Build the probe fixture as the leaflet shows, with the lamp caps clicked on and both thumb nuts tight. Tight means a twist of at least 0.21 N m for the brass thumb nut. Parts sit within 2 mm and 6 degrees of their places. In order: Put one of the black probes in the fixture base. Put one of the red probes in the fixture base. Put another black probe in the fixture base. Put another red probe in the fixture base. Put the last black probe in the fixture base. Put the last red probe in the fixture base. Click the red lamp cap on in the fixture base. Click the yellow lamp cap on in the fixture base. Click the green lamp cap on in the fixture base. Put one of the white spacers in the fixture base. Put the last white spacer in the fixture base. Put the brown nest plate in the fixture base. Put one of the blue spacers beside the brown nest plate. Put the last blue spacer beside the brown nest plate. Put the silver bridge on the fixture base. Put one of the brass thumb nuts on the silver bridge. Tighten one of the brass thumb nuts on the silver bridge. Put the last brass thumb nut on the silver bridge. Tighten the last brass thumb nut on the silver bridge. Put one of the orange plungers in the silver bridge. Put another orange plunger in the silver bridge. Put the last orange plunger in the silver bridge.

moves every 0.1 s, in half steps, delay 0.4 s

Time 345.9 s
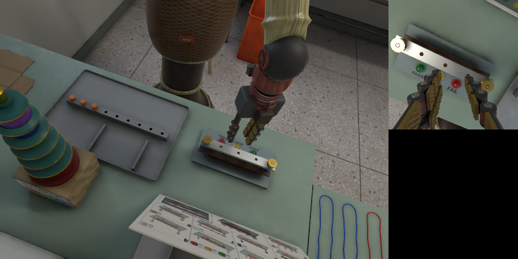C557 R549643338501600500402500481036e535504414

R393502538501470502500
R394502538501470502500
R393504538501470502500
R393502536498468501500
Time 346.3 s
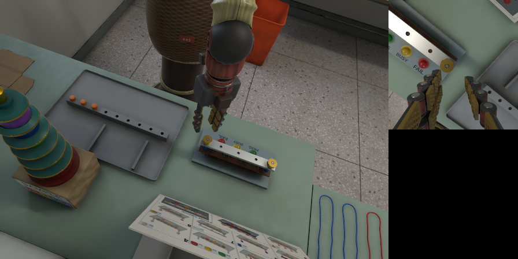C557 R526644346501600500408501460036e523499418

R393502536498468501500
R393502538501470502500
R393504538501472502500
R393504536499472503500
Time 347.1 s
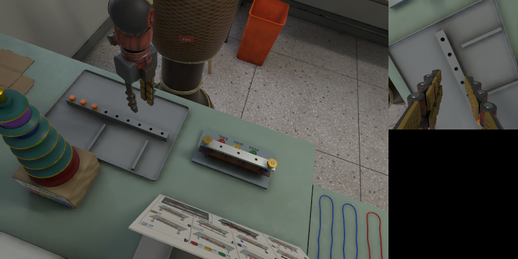C557 R480647363501600500436501423036e499496425

R408540531499478503500
R429554524499480503500
R455560517501484502500
R480552509501490502500
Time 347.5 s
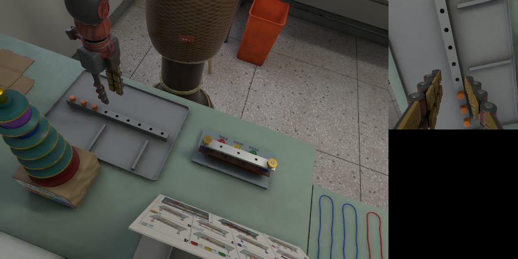C557 R457651371501600500453500412036e486498428

R495536503
R503514501
R504500503
hold
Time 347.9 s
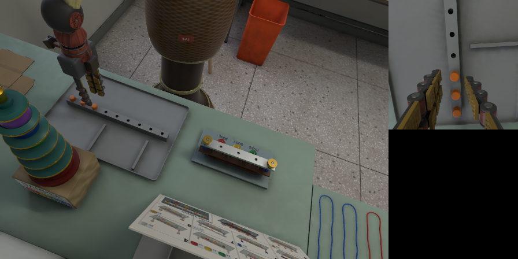C557 R443663375501600500466501406036e475506427

hold
hold
hold
R504498500
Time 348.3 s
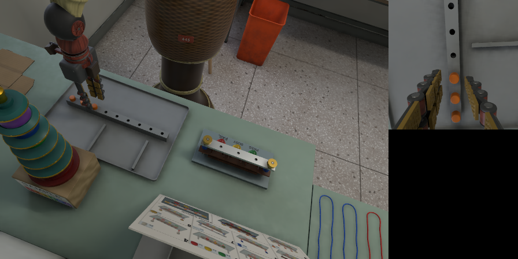C557 R443666376501600500466500406036e473510425

R506498499
hold
hold
hold
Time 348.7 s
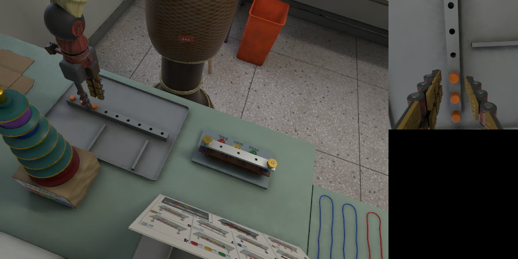C557 R443666375500600500466500406036e473510425

R499504503
R496512502
R499518503
R501518502
R502516504
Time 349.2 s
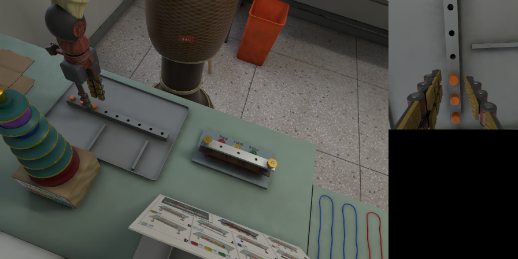C557 R443667375500600500466500406036e473510424

R501510502
hold
hold
hold
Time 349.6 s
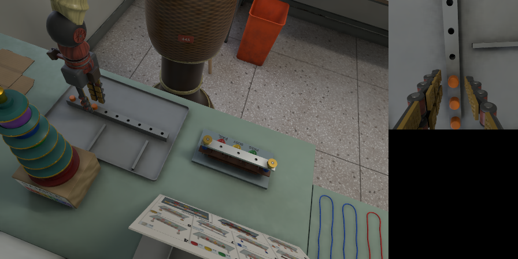C557 R443671375501600500466500406036e472513423

hold
hold
R504496503
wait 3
R501496502498500501464
hold
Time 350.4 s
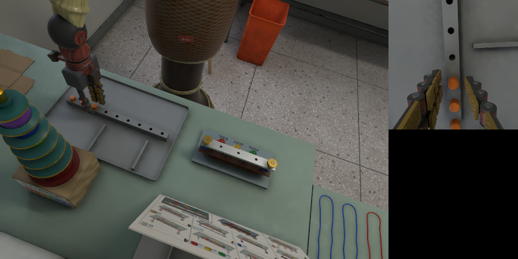C557 R443673375500600500466500406036e472514423

hold
hold
hold
hold
hold
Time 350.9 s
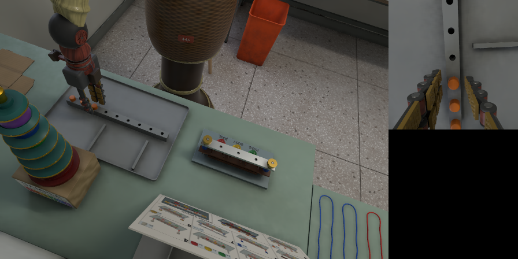C557 R443672375500600499466499406036e472514423

hold
hold
hold
hold
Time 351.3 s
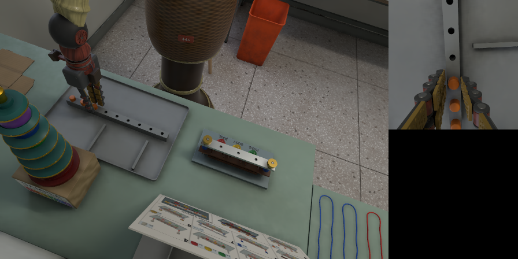C557 R443672375500600499466499406020e472514423

hold
R501476502
R504452503
R507428501
R517414498
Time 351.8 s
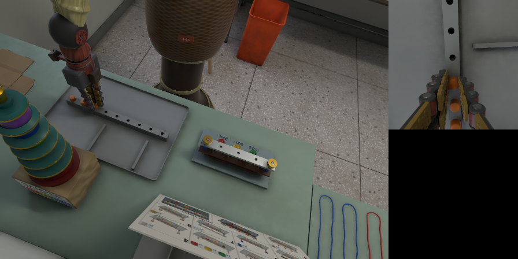C557 R443672375500600499466499406016e472514423

R537410489502500499500
R558420481
R579436474
R591448470
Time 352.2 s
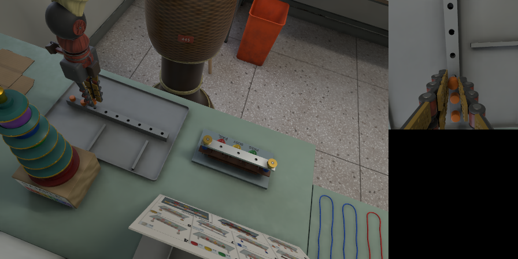C557 R443664375500600499466499406016e474507426

R599460468
R600468467
R603474468
R604480470
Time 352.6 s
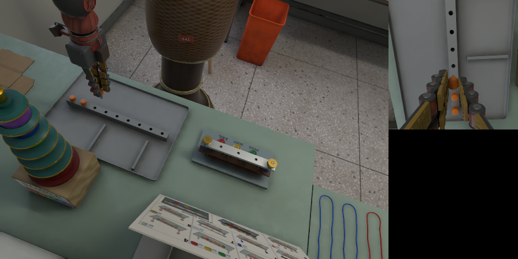C557 R454647371500600499466499406015e485496430

R605486467499498498500
R604488465
R602490466
R602490466
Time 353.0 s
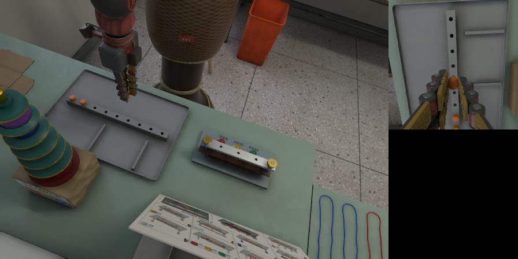C557 R476640363499600500466499406015e497492430

R604492465
R603494468
R603498468501498497500
R602502466
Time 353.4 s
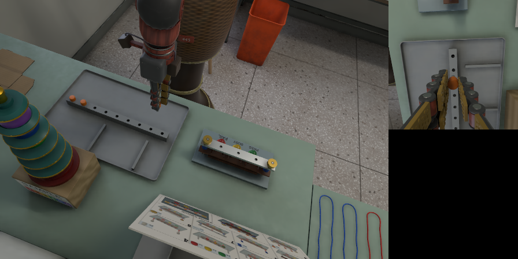C557 R498638356499600500467499406015e508491427

R599510466
R594522468
R576538476
R554548483
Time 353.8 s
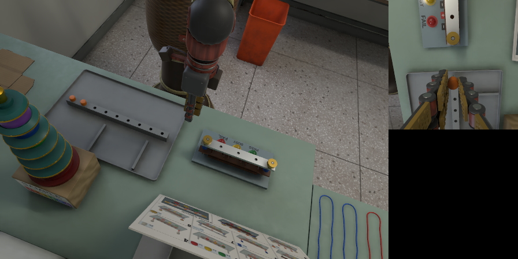C557 R521637348499600500467500405015e519494423

R528546492
R509536500497500499500
R499518503
R497504504
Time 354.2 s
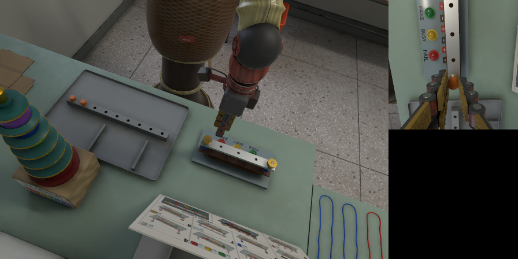C557 R541642340500600501468500405015e530501416

hold
hold
hold
hold
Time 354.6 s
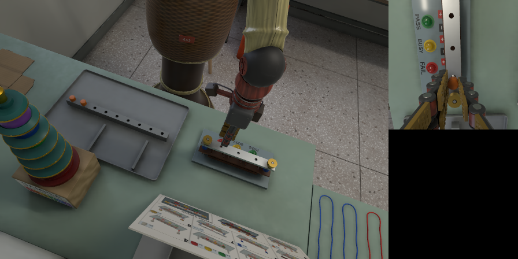C557 R545651339500600500468500405015e532507412

R495496503
R492496502
hold
hold
hold
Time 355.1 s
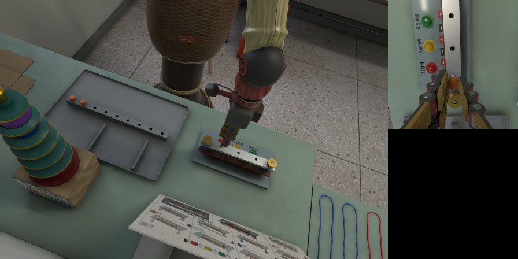C557 R545651339500600500468500405015e532507412

R499498503
R497502504
R496504505
R496504505
R497502504
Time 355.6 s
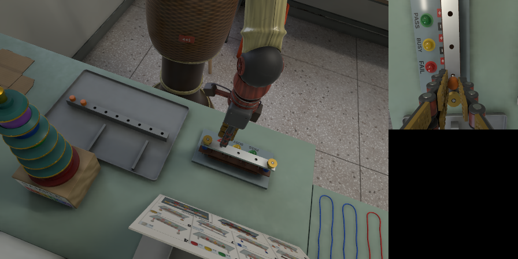C557 R544651339500600500468500405015e532507412

R499500503
R498500501
R498500501
R497502504
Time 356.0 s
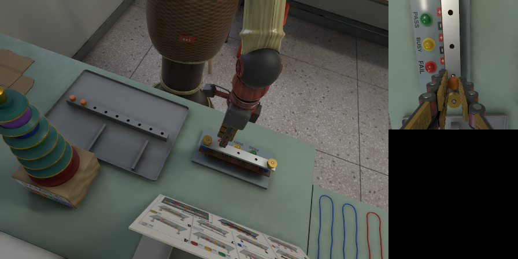C557 R544652339500600500468500405015e532507412

R497502504
R497502504
R498502501
R499506503
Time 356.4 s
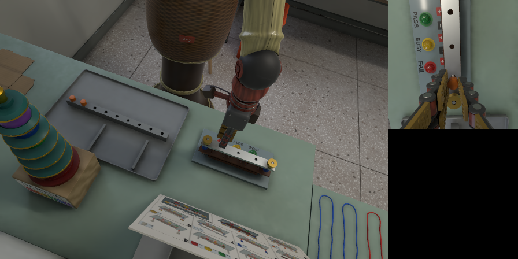C557 R544653339500600500468500405015e532508412

R499508503
R497508504
R497506504
R499506503
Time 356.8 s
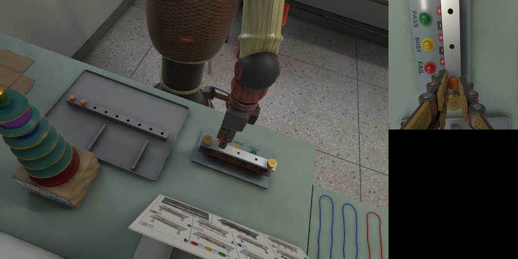C557 R544654339500600500468500405015e532509411

R499508503
R499508503
R496504502
hold
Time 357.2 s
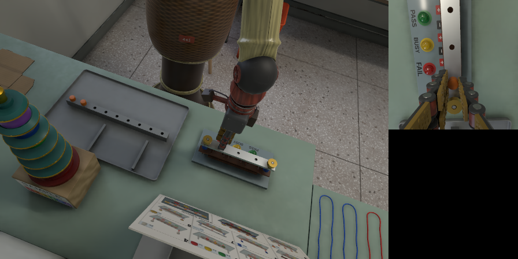C557 R544657339500600499468499405015e532510410

hold
hold
R499496503500500500518
hold
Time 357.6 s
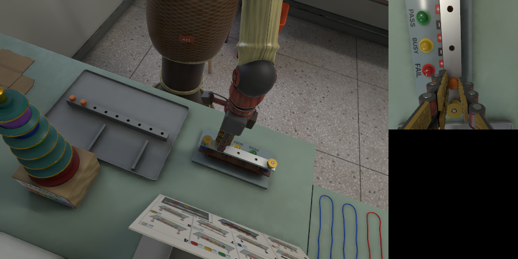C557 R544659339500600500468500405015e532512409

hold
hold
hold
hold
hold
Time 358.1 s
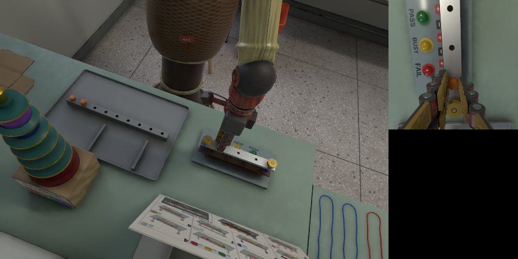C557 R544659339500600500468500405017e532512409

hold
hold
hold
hold
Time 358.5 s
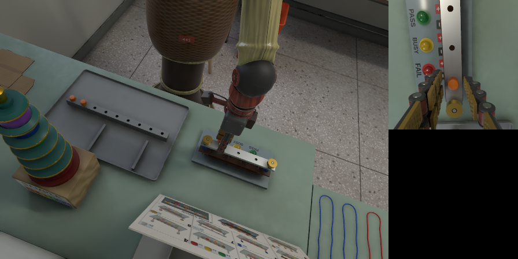C557 R544659339500600500468500405034e532512409

hold
R496486502
R496466502
R488448507
R471440513
R445446520
R418458530
R401474534
R394484535
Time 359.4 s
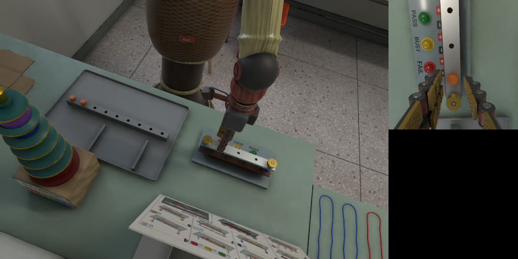C557 R543653339500600499468499405034e531507412

R395492537
R395500537
R396504539
R395504537
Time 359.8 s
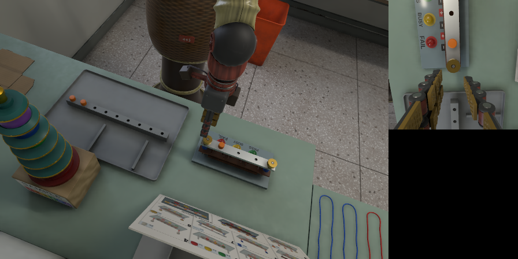C557 R527644345500600499468499405034e522499418

R395504537
R394502535501502502500
R393504538
R393506538
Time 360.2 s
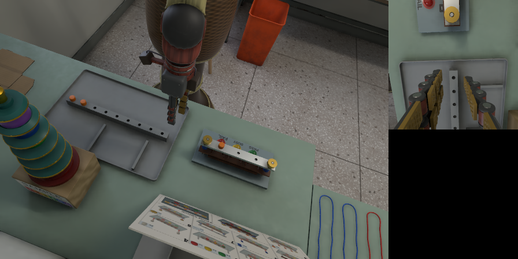C557 R505644353501600499468500405034e511496422

R395506537
R397506536
R397508536
R397514536
